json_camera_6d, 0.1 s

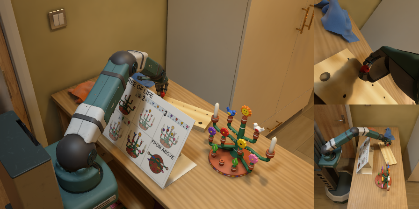R 21 -57 1679, 0 78 63, 38 -58 72, 28, tips 15 26 125, 21 68 125, 4 69 125. Base. Camera 1015, 1 -80 -60
{"arm": {"position": [0.021, -0.057, 1.679], "rotation": [-0.927, -0.234, 0.294, 0.375, -0.581, 0.722], "gripper": 0.028, "thumb": [0.015, 0.026, 0.125], "index": [0.021, 0.068, 0.125], "middle": [0.004, 0.069, 0.125]}, "base": [0.000, 0.000, 0.000]}

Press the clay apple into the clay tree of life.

{"arm": {"position": [0.022, -0.056, 1.679], "rotation": [-0.927, -0.234, 0.293, 0.375, -0.581, 0.723], "gripper": 0.021, "thumb": [0.015, 0.029, 0.124], "index": [0.021, 0.064, 0.125], "middle": [0.004, 0.065, 0.125]}, "base": [0.000, 0.000, 0.000]}
